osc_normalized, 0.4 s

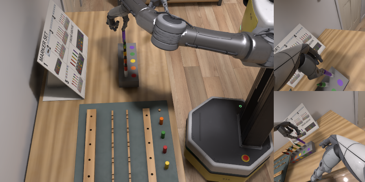R 524 -187 140, -2 91 -43, 91 -16 -38, 104, tips 9 -10 133, 25 112 135, 6 113 135, -11 113 131. L 692 -35 171, -7 1 -100, -98 19 7, 22, tips 16 -33 133, 26 -71 135, 6 -71 135, -11 -43 71. Base. Camera 460 1104 1145, 8 -62 -78, -99 -13 0

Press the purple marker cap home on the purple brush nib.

[0.009, 0.000, -0.005, 0.000, 0.000, 0.000, -1.00, 0.000, 0.000, 0.000, 0.000, 0.000, 0.000, 0.000, 0.000, 0.000, 0.000, 0.000, 0.000, 0.001, -0.012, 0.094, 0.000, 0.000, 0.000, 0.50, -0.004, 0.009, 0.002, 0.000, 0.000, 0.000, 0.000, 0.000, 0.000, 0.000, 0.000, 0.000, 0.000, 0.000, 0.000]
